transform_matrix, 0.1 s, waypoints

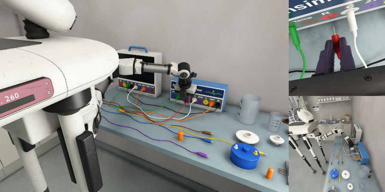R 841 -181 60, 41 0 -91, -3 -100 -1, 10. Base. Camera -103 -472 535, 77 47 -42, 51 -86 -2
matrix: 0.913 -0.031 0.408 0.841 -0.033 -0.999 -0.003 -0.181 0.408 -0.010 -0.913 0.060; gripper: 0.010
base: 0.000 0.000 0.000

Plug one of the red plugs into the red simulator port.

matrix: 0.913 -0.008 0.408 0.849 -0.011 -1.000 0.005 -0.180 0.407 -0.009 -0.913 0.059; gripper: 0.000
base: 0.000 0.000 0.001
